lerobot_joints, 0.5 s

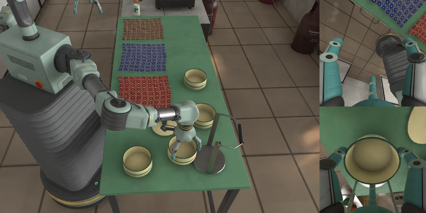R joints 78 126 -99 90 -107 85 128, 42 -718 885, 0 0 -100, 98 -20 0, 126, tips 0 -72 148, 60 34 148, -62 35 147. L joints 119 21 -98 83 -104 118 -68, 507 90 1141, 0 0 -100, 0 -100 0, 142, tips 0 82 147, 71 -41 147, -71 -41 147. Torso joints 347. Base. Camera -576 -898 1847, 61 29 -74, 44 -90 1
{"right_j1.pos": 78.4, "right_j2.pos": 126.5, "right_j3.pos": -98.8, "right_j4.pos": 89.7, "right_j5.pos": -107.3, "right_j6.pos": 85.4, "right_j7.pos": 128.0, "right_grip.pos": 89, "right_thumb_x.pos": 0.0, "right_thumb_y.pos": -72.2, "right_thumb_z.pos": 147.7, "right_index_x.pos": 60.4, "right_index_y.pos": 34.0, "right_index_z.pos": 147.7, "right_middle_x.pos": -62.1, "right_middle_y.pos": 34.7, "right_middle_z.pos": 147.3, "left_j1.pos": 118.6, "left_j2.pos": 21.4, "left_j3.pos": -97.6, "left_j4.pos": 83.5, "left_j5.pos": -104.0, "left_j6.pos": 118.4, "left_j7.pos": -68.2, "left_grip.pos": 100, "left_thumb_x.pos": 0.0, "left_thumb_y.pos": 82.0, "left_thumb_z.pos": 146.6, "left_index_x.pos": 71.1, "left_index_y.pos": -41.0, "left_index_z.pos": 146.5, "left_middle_x.pos": -71.1, "left_middle_y.pos": -41.0, "left_middle_z.pos": 146.5, "t1.pos": 346.7, "forward.pos": 0.0, "left.pos": 0.0, "turn_left.pos": 0.0}

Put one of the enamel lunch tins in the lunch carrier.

{"right_j1.pos": 78.3, "right_j2.pos": 123.0, "right_j3.pos": -98.9, "right_j4.pos": 83.1, "right_j5.pos": -105.8, "right_j6.pos": 85.8, "right_j7.pos": 124.6, "right_grip.pos": 78, "right_thumb_x.pos": -2.0, "right_thumb_y.pos": -57.6, "right_thumb_z.pos": 149.5, "right_index_x.pos": 34.3, "right_index_y.pos": 23.9, "right_index_z.pos": 149.6, "right_middle_x.pos": -32.1, "right_middle_y.pos": 18.8, "right_middle_z.pos": 149.3, "left_j1.pos": 118.6, "left_j2.pos": 21.4, "left_j3.pos": -97.6, "left_j4.pos": 83.4, "left_j5.pos": -104.0, "left_j6.pos": 118.4, "left_j7.pos": -68.2, "left_grip.pos": 100, "left_thumb_x.pos": 0.0, "left_thumb_y.pos": 82.0, "left_thumb_z.pos": 146.6, "left_index_x.pos": 71.1, "left_index_y.pos": -41.0, "left_index_z.pos": 146.5, "left_middle_x.pos": -71.1, "left_middle_y.pos": -41.0, "left_middle_z.pos": 146.5, "t1.pos": 346.7, "forward.pos": 0.0, "left.pos": 0.0, "turn_left.pos": 0.0}
